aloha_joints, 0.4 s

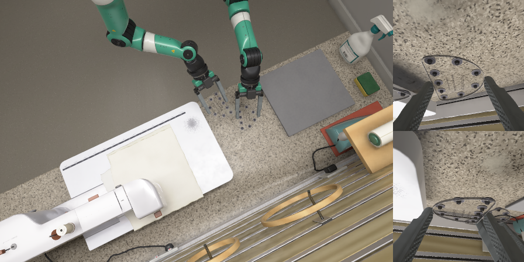R joints -54 -12 95 -42 -52 61, 302 -6 872, 75 13 -65, -17 99 0, 74. L joints -13 -3 90 6 -48 -10, 388 92 853, 60 -22 -77, 34 94 0, 74. Torso joints 396. Base. Camera 571 -222 1944, -19 9 -98, 44 90 0
[-0.222, -0.055, 1.568, 0.109, -0.831, -0.172, 0.93, -0.936, -0.203, 1.666, -0.734, -0.909, 1.061, 0.92, 0.396, 0.000, 0.000, 0.000]

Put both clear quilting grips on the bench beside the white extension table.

[-0.238, 0.129, 1.139, 0.107, -0.664, -0.176, 0.81, -1.033, -0.079, 1.316, -0.898, -0.847, 1.383, 0.83, 0.396, 0.000, 0.000, 0.000]
